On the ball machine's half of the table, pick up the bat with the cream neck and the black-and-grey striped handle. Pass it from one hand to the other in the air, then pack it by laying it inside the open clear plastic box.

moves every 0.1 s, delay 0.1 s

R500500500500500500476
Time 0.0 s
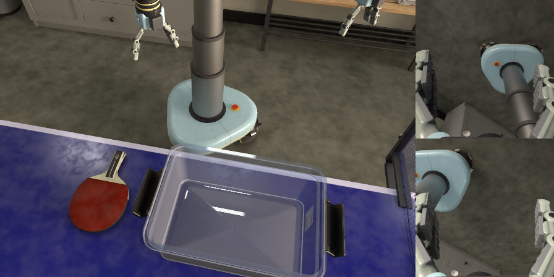C553 R464666457500600501416500445104e394615495 L622669491500600500416500445104e581637554

R497500495499502500500
R493500485498505500500
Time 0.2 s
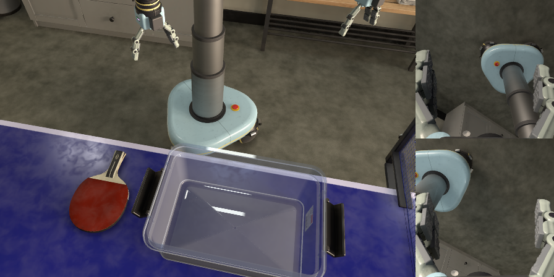C553 R464666457500600500416500445103e394615495 L622669491500600500416500445104e581637554

R487501471496510499500
R482502458494515498500
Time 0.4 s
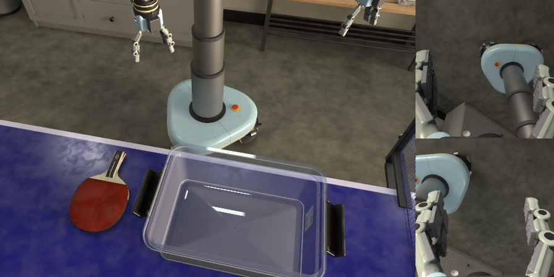C553 R462666453500600499414499449081e393613493 L622669491500600500416500445104e581637554

R479502450493518498500
R477502446493519498500
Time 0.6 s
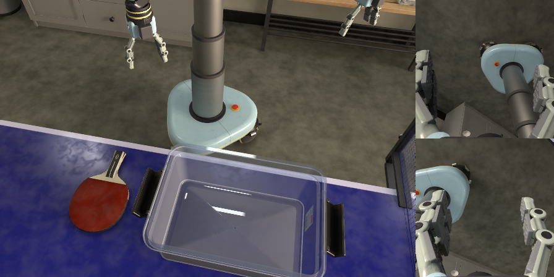C553 R458667444500600494409498459080e390605489 L622669491500600500416500445104e581637554

R477502445492519499500
R476502444492519499500
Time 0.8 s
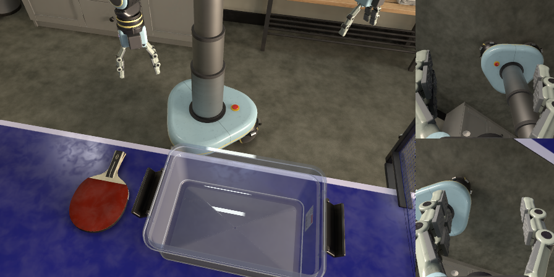C553 R453667433500599490404498472080e389600486 L622669491500600500416500445104e581637554

R476502444491519498500
R476502444491519498500
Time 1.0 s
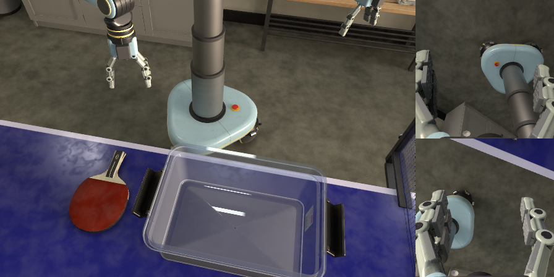C553 R448668421499599485401497485080e390600484 L622669491500600500416500445104e581637554

R476502446491519499500
R476502447492519499500
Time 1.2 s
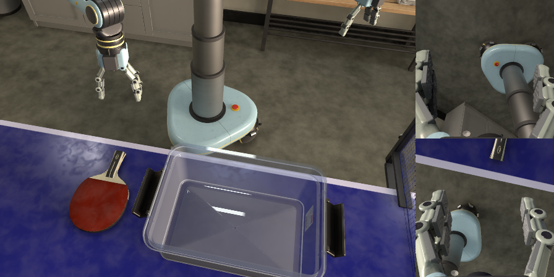C553 R443669410498598480400498499080e392602483 L622669491500600500416500445104e581637554

R479502454493516499500
R485501465494512500500
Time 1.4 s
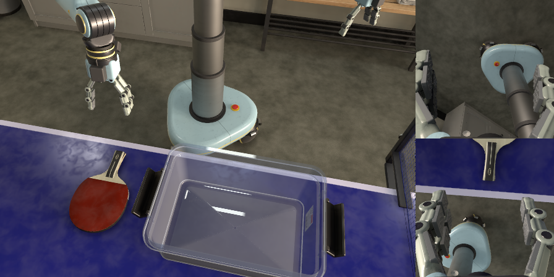C553 R438669400496597475401499512080e396606481 L622669491500600500416500445104e581637554

R491500480496507500500
R497500492 L500499501
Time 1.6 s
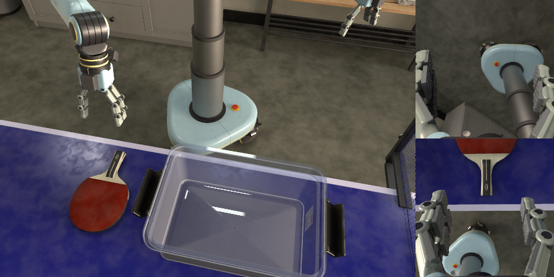C553 R435669393495596473402500519080e400609479 L622669491500600500416500445104e581637554

R499500499499501500500
hold
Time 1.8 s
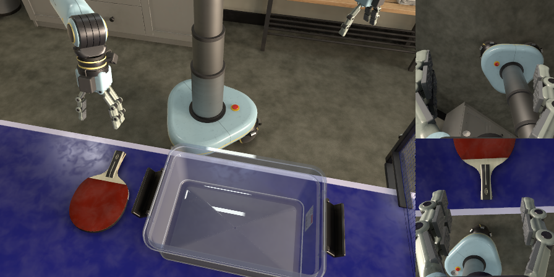C553 R435670392495596472402500520080e401610479 L622669491500600500416500445104e581637554

hold
R501501500 L500502500
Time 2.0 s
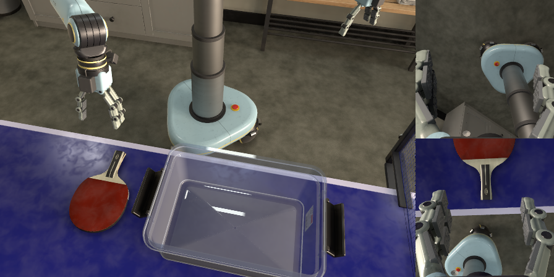C553 R435670393494596472402500521080e401610479 L622669491500600500416500445104e581637554

R500506500e501508500 L500507500e500507500
R500514500e500515500 L500514501e500515500
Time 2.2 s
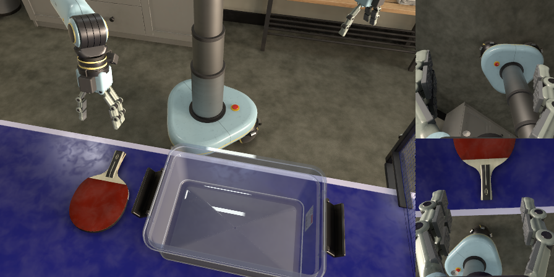C553 R435670392494596472402500521080e401610479 L622669491500600500416500445104e581637554

R500521500e500521500 L500521501e500522500
R500526500e501525501 L500526500e499524501
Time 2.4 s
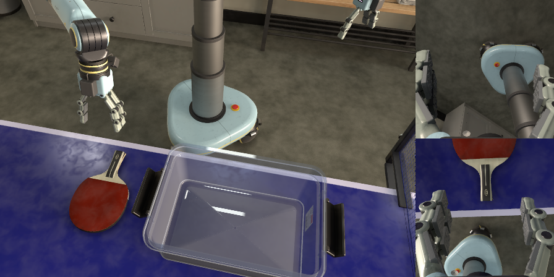C553 R435674392494596472402500521080e401613479 L622673491500600500416500445104e581640554

R500527500e502526501 L500528500e499524501
R500525501e501524501 L500525500e499523501
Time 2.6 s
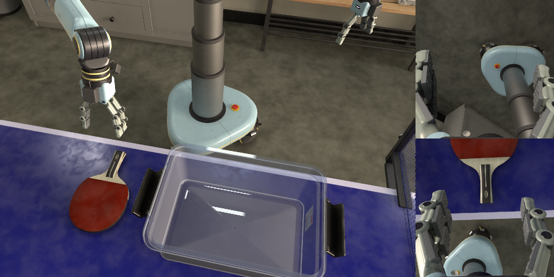C553 R435679392494596472402500521080e401618479 L622679491500600500416500445104e581645554

R500521500e500522500 L500522500e500522500
R500521501e499521500 L500521501e500522500
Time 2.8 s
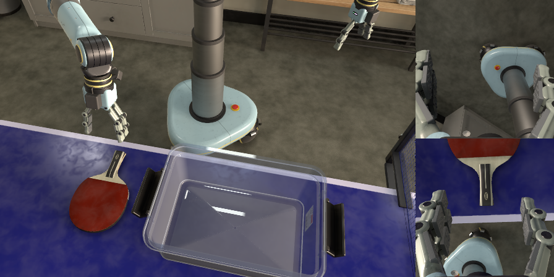C553 R435684392494596472402500521080e401623479 L622684491500600500416500445104e581649555

R500521500e499521500 L500521501e500522500
R500520501e499520500 L500520501e500522500
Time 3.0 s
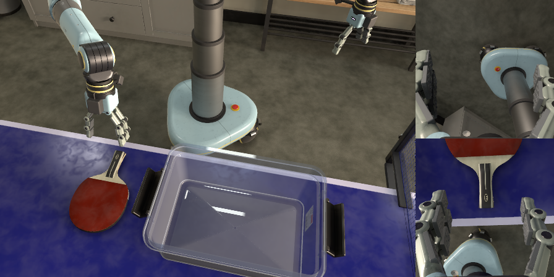C553 R435689392494596472402500521080e401627479 L622688491500600500416500445104e581654555

R500519500e499520499 L500520500e500522499
R500521501e499521499 L500521500e500522499
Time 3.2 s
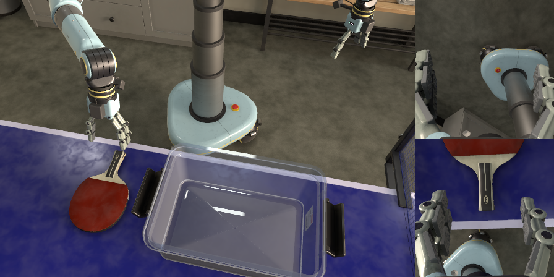C553 R435693392494596472402500521080e401631479 L622693491500600500416500445104e581658555

R500521500e499521499 L500521500e500523499
R500520500e498520499 L500520500e500523499
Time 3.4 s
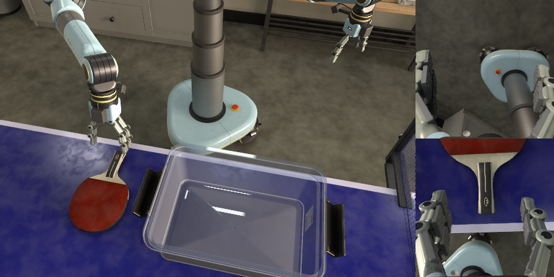C553 R435698393494596472402500521080e401635479 L622697491500600500416500445104e581663555

R500516500e496516498 L500516500e501522498
R500510501e496511498 L500510500e501517498
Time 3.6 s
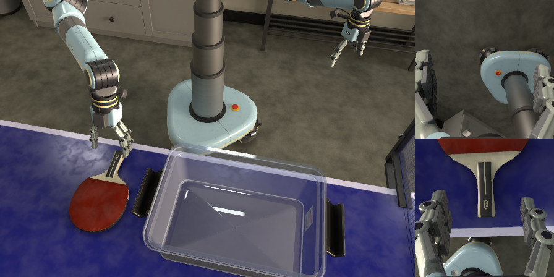C553 R435702392494596472402500521080e401639478 L622701491500600500416500445104e581668555

L500503500
hold
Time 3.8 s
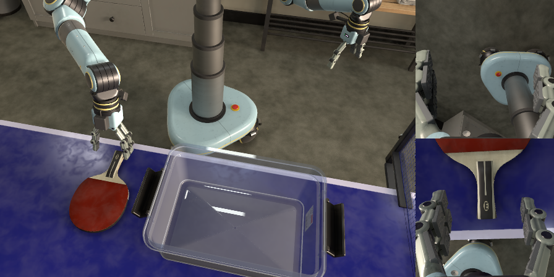C553 R435703392494596472402500521080e400642478 L622703491500600500416500445104e582672554

hold
hold
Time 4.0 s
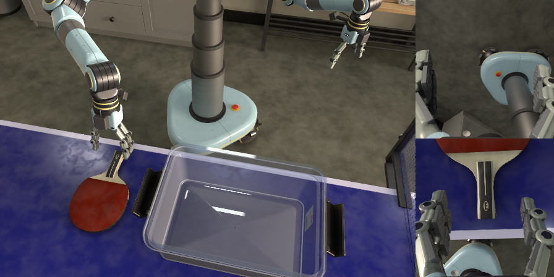C553 R435703392494596472402500521080e399642478 L622702491500600500416500445104e582672554

hold
R500508501500500501468
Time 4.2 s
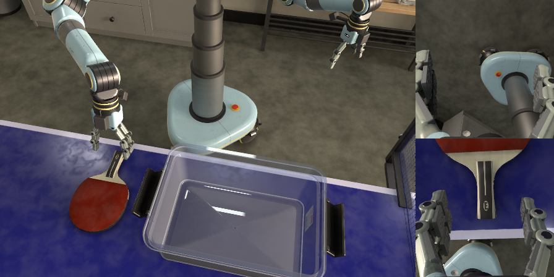C553 R435703392494596472402500521080e399642478 L622703491500600500416500445104e582672554

R500516501
R500526502
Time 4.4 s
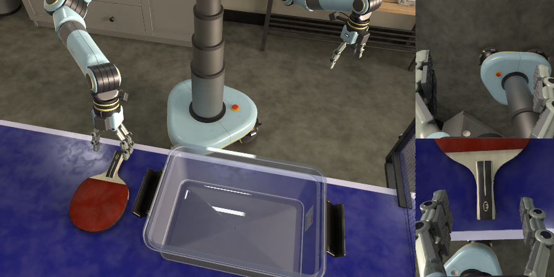C553 R435705393494596472402500521075e400643478 L622703491500600500416500445104e582672554

R500530502499499500500
R500528502
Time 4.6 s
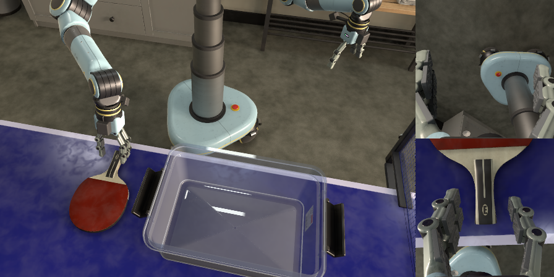C553 R435711393494596472402499521050e402646479 L622703491500600500416500445104e582672554

R499520502
R500509501
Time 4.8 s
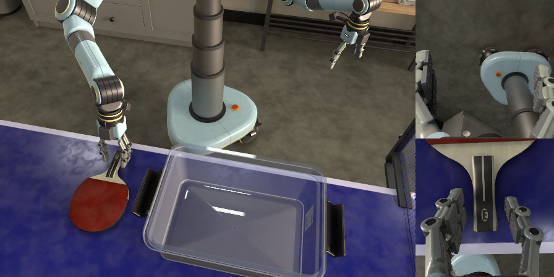C553 R435716393494596471402500520048e404650481 L622703491500600500416500445104e582672554

R500503501
R500500500
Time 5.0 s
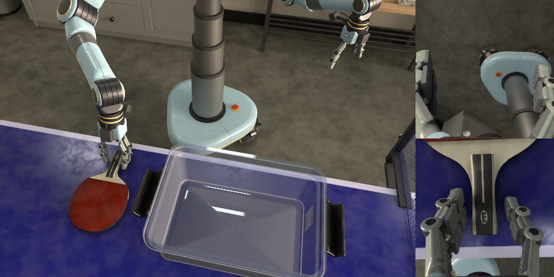C553 R435718394494596471402500520048e405651481 L622703491500600500416500445104e582672554

R500500500500500500460
R500500500500500500460
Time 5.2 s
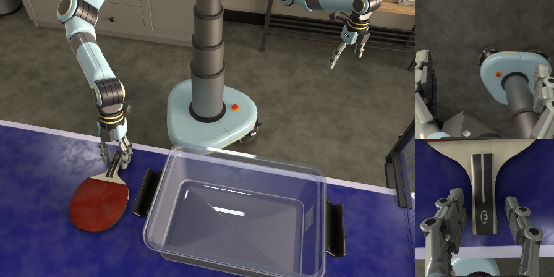C553 R435718394494596471402500520048e405651481 L622703491500600500416500445104e582672554

R500500500500500500460
R499500500500500500460
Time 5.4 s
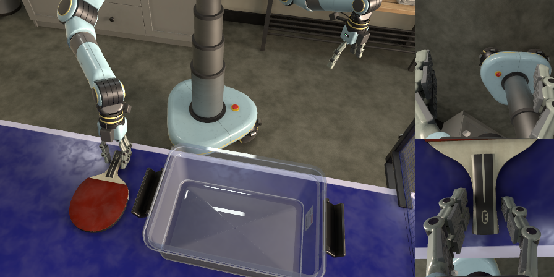C553 R435718393494596471402500520035e405651481 L622703491500600500416500445104e582672554

hold
hold
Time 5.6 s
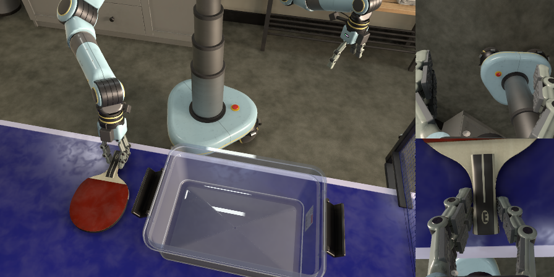C553 R435718393494596471402500520029e405651481 L622703491500600500416500445104e582672554

R500501502500498500500
R501501504500495500500
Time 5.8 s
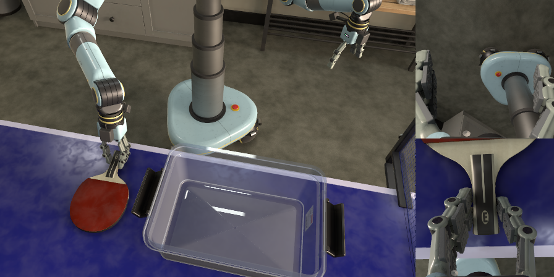C553 R435718393494596471402500520029e405651481 L622703491500600500416500445104e582672554

R501501508500489500500
R501501512500484501500
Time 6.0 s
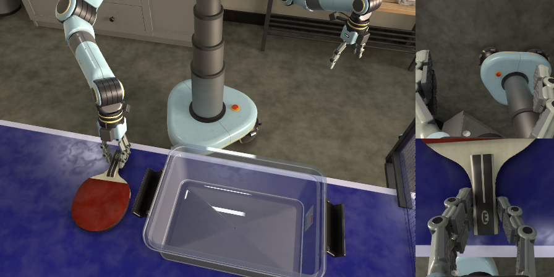C553 R435718394496596471401500516029e404651482 L622703491500600500416500445104e582672554

R501501515500481501500
R501501515500479501500
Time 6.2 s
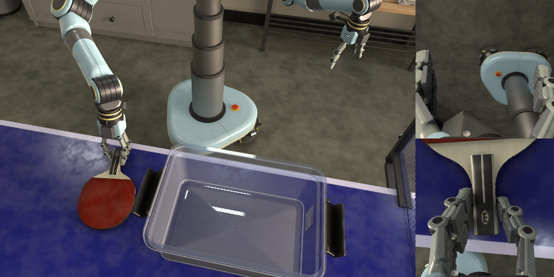C553 R435718397499595470400500504029e401648483 L622703491500600500416500445104e582672554

R501501516501478500500
R501502516501479500500
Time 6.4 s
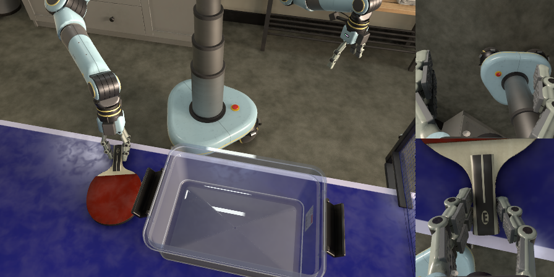C553 R436717399503595470401500490029e398645484 L622703491500600500416500445104e582672554

R501502516501479500500
R501502516500479501500
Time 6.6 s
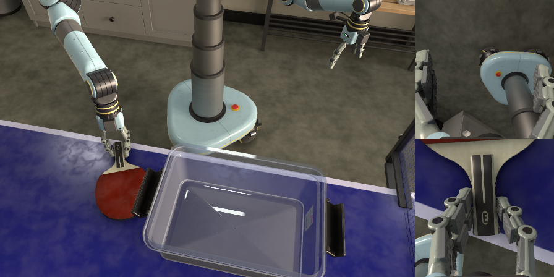C553 R436718402507595471403500476029e394641485 L622703491500600500416500445104e582672554

R501502517500478501500
R501502517500479501500
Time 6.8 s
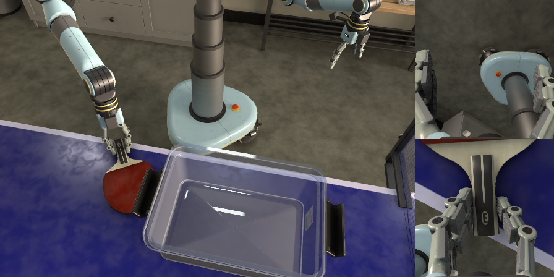C553 R436717405511595472408500462029e391637485 L622703491500600500416500445104e582672554

R500502516501479500500
R501502515500479500500
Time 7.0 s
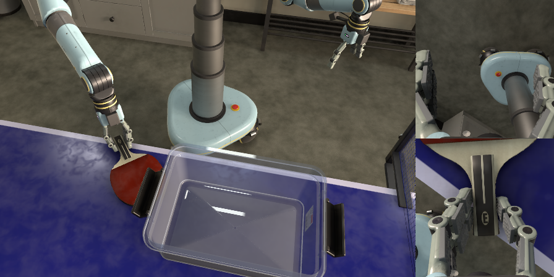C553 R436718409515595474414499449029e389633485 L622703491500600500416500445104e582672554

R502500513500479500500
R503500510500480501500
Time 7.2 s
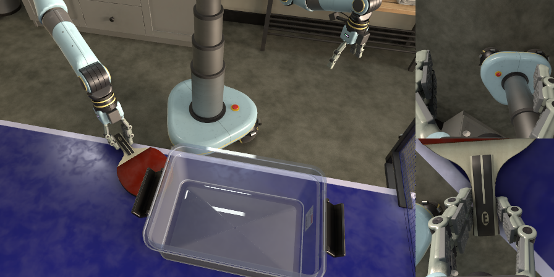C553 R436718411519595477423499436028e387629485 L622703491500600500416500445104e582672554

R504500506501480500500
R505500502501480500500
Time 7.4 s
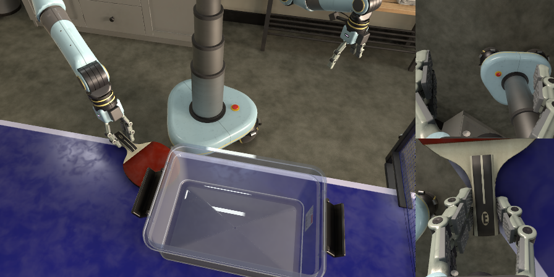C553 R437718413521596480433499426028e387627484 L622703491500600500416500445104e582672554

R506501498500480500500 L499498497499499501476
R507500497499480500500 L497495491496499503500
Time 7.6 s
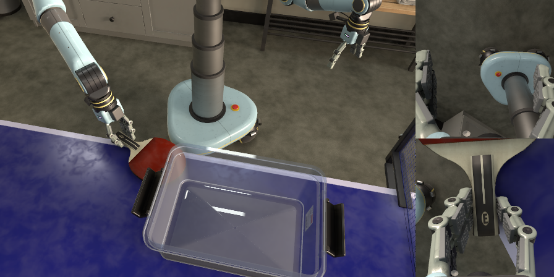C553 R438718413524596484444500417028e387628484 L622703491500600500416499445104e582672554

R509500496499479500500 L494491481492497505500
R512500496500479500500 L491487473489496508500
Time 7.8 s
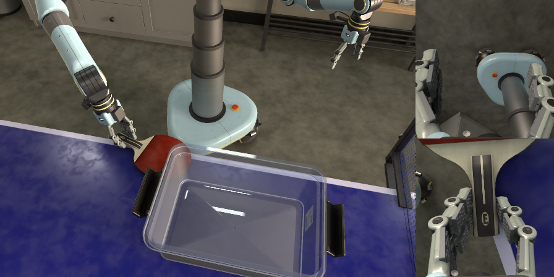C553 R440718413526596487457500410028e389632484 L621701488497600496417495444088e582671553

R523500494500481500500 L489483466487495511500
R537500491499485501500 L489481464485494512500
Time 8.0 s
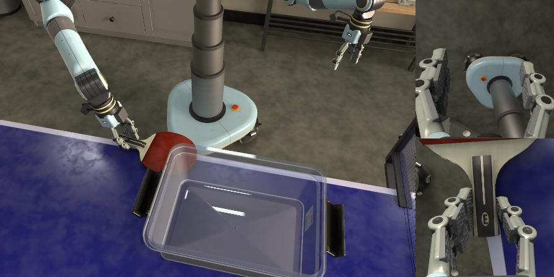C553 R442718412528596492471500404028e392637484 L619699482491599488420486442080e583670552

R551500488499489501500 L488481463484494513500
R557499487 L488481463484494512500
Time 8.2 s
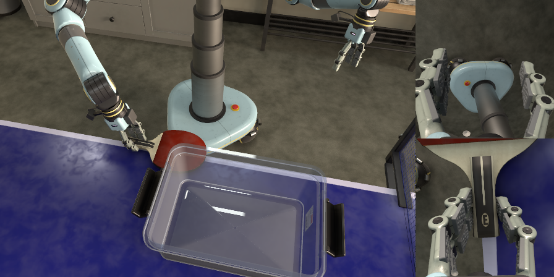C553 R451718410528596494481500402028e398645483 L617695475484596477424473441080e585669550

R559499487 L489480462484494512500
R558499488 L489480462484494512500
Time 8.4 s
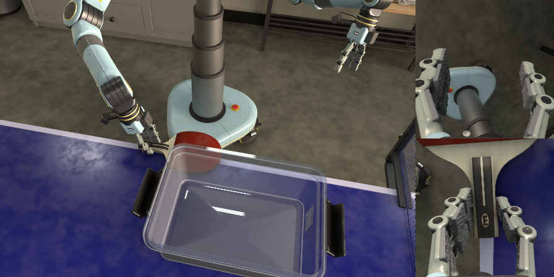C553 R463718407528596495484500401028e409654481 L614691467477591467429461442080e587667549

R559499488 L489480463484494513500
R559500488 L489480463484493512500
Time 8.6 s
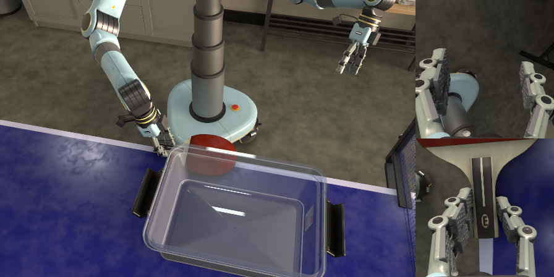C553 R474718405528596495483500401028e420661479 L612687459471585456435449444080e588666547

R558500488500501499500 L489480463484493512500
R558500488 L489480463484494512500
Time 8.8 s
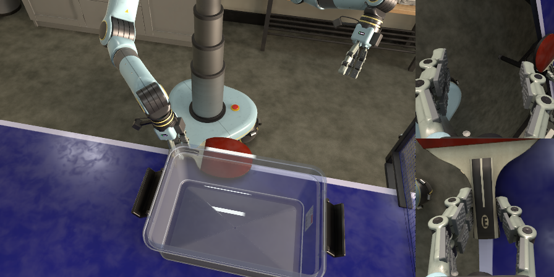C553 R487718402528596495483500401028e433665477 L610683452467577446443438446080e588665546

R558500488499502499500 L489479463484494512500
R558500488 L489479463484494512500
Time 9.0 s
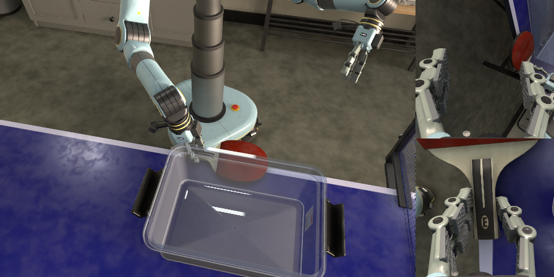C553 R498718400529596496483501401028e445667474 L607679444463568437450428452080e588664544

R557500489 L489479463484494512500
R557499488 L489479463484493512500
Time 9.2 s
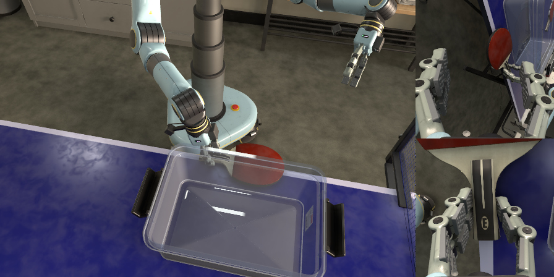C553 R510718397528596495482500402027e456666472 L605675437460558429459419458080e587663543

R558499488500502500500 L489479463484493512500
R558499488500503500500 L490479464484493512500
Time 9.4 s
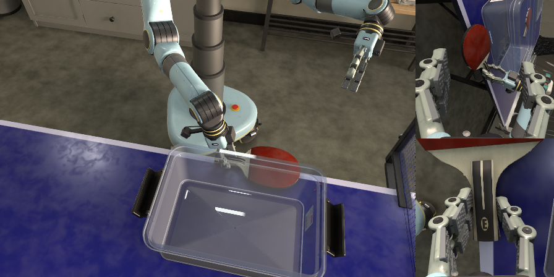C553 R522718395528596495482500402027e467664470 L603671429459546421468412465080e586662541

R556499491499506500500 L490479464484494512500
R552500494499512499500 L490479464485494512500
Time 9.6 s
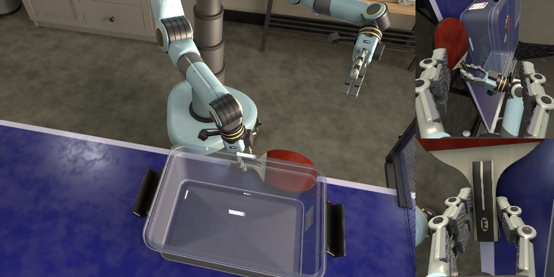C553 R534718393528596495480501402027e478658466 L601666422459534415477406474080e584661538

R545500497499516499500 L490479465485493512500
R535499499499516499500 L490479466485493511500
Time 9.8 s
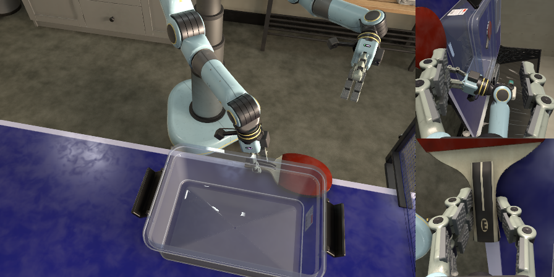C553 R545718392527596492471500404027e487653464 L599662414460522411486403483080e583659535

R525500500500513499500 L492482470486494510500
R518500500500511499500 L494486477490496507500
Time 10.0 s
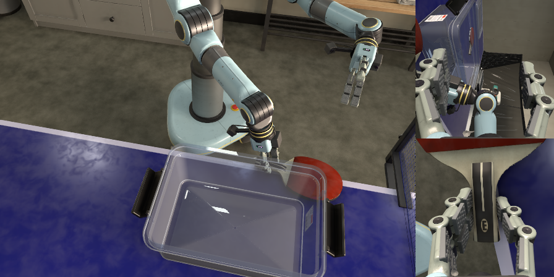C553 R551718392526596488461499408027e493648464 L597658407463509408494400492080e581657532

R512499500500507500500 L496492487494497504500
R506500501500504500500 L499496494497498502500
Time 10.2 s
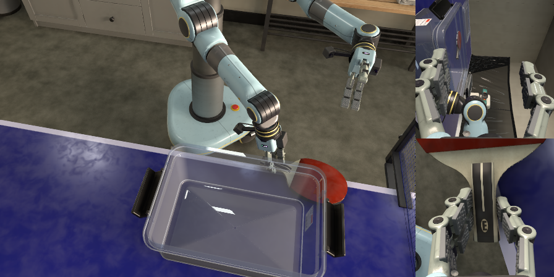C553 R555718392526596487454500411027e496646464 L595656403465502406499400498080e581654529

hold
R499500500
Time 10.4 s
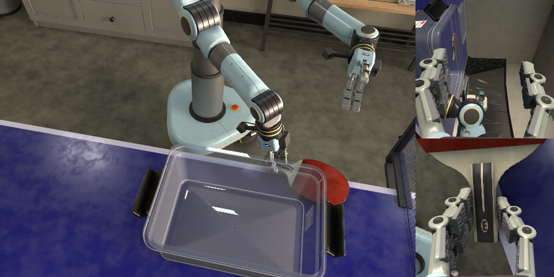C553 R556718392525596486453500412027e497644463 L595655402466500406500400500080e581653528

hold
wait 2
L499499501
